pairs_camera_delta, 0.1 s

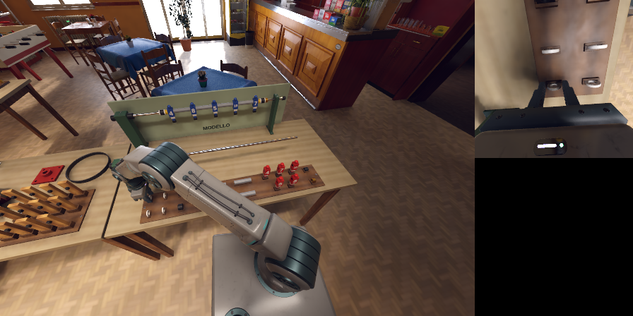R -437 194 791, 1 65 76, 22 74 -63, 34. Base. Camera 765, 0 -65 -76

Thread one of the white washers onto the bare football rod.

position x=+0 y=+6 z=+7 rotation rx=+0.1 ry=-0.1 rz=+0.1
